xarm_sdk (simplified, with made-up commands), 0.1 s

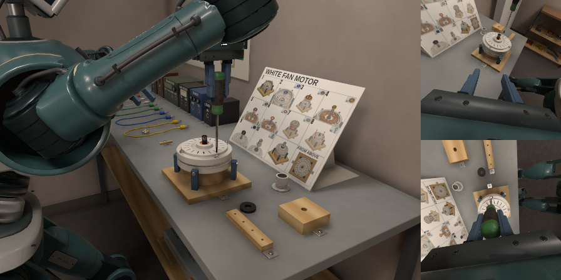R 411 -86 273, 0 0 -100, -100 -4 0, 29. L 325 230 194, 33 -77 -55, -92 -40 1, 48. Base. Camera 50 -731 436, 44 82 -36, 88 -47 0
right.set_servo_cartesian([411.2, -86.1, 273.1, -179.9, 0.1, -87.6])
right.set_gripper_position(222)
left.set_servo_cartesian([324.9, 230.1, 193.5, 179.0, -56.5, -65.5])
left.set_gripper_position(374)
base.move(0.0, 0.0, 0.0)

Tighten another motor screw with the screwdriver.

right.set_servo_cartesian([412.5, -85.7, 272.1, -179.9, 0.1, -57.6])
right.set_gripper_position(10)
left.set_servo_cartesian([324.7, 230.2, 193.5, 179.0, -56.5, -65.5])
base.move(0.0, 0.2, 0.0)
